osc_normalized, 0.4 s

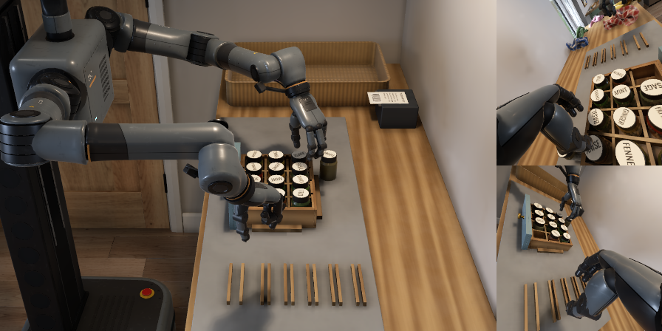R 545 -439 182, 1 -1 -100, 68 73 0, 48, tips 17 14 124, 26 79 124, 6 79 125, -13 40 67. L 650 -47 128, -1 0 -100, -59 81 0, 49, tips 17 -14 124, 27 -80 125, 6 -79 125, -13 -40 67. Camera 599 -1515 1034, -5 84 -55, 100 5 -2

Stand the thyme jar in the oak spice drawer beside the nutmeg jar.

[-0.001, -0.001, 0.000, 0.000, 0.000, 0.000, -0.01, 0.000, 0.000, 0.000, 0.000, 0.000, 0.000, 0.000, 0.000, 0.000, 0.000, 0.000, 0.000, 0.350, 0.234, -0.087, 0.000, 0.000, 0.000, -0.02, 0.000, 0.000, 0.000, 0.000, 0.000, 0.000, 0.000, 0.000, 0.000, 0.000, 0.000, 0.000]
